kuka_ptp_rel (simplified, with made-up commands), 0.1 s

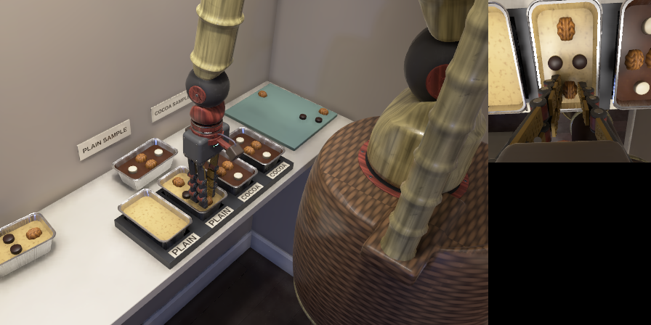R joints -15 17 54 101 1 8 14, 412 103 65, 0 0 -100, -1 -100 0, 25. Torso joints 426. Base. Camera -101 669 796, 45 -62 -64, -77 -63 7

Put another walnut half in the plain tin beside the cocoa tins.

GRIP(28.3)
